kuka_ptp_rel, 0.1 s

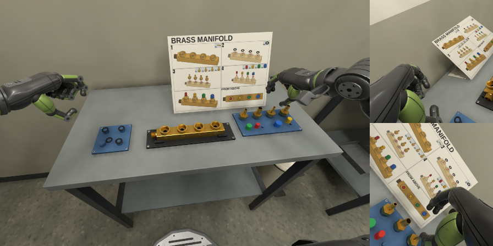R joints 21 75 -2 121 62 -65 15, 479 -372 1026, 32 -12 -94, 92 28 28, 44, tips 15 17 124, 24 76 125, 6 77 125, -10 41 66, -21 39 60. L joints 29 65 -2 127 83 -60 14, 442 222 1083, 32 -38 -86, -75 45 -48, 21, tips 17 -22 106, 17 -72 108, 6 -44 74, -10 -40 66, -22 -39 60. Torso joints 378. Base. Head -7 47. Camera 100 -10 1346, 67 -8 -74, -12 -99 0

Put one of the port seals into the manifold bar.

R: GRIP(45.0)
L: PTP_REL {A1 2.92, A2 -0.87, A3 -3.71, A4 -0.25, A5 -1.09, A6 -2.10, A7 -2.46}
L: GRIP(21.9)
